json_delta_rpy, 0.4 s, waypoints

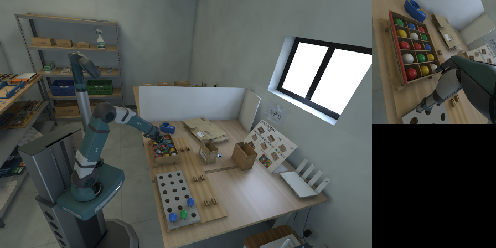R 240 478 914, 3 -13 -99, 26 96 -12, 70, tips 15 -12 123, 15 102 125, 6 44 73. Base. Camera 692 -426 1761, -27 82 -51, 93 37 10

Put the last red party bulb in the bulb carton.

{"arm": {"position": {"x": 55.9, "y": -47.4, "z": 13.8}, "rotation": {"roll": 6.1, "pitch": 1.2, "yaw": -13.4}, "grip": 0.75, "thumb": {"thumb_x": 0.0, "thumb_y": -0.5, "thumb_z": -0.2}, "index": {"index_x": 0.0, "index_y": 2.9, "index_z": -1.1}, "middle": {"middle_x": 0.0, "middle_y": 0.0, "middle_z": 0.3}}, "base": {"forward": -0.1, "left": 0.0, "turn_left": 0.0}}
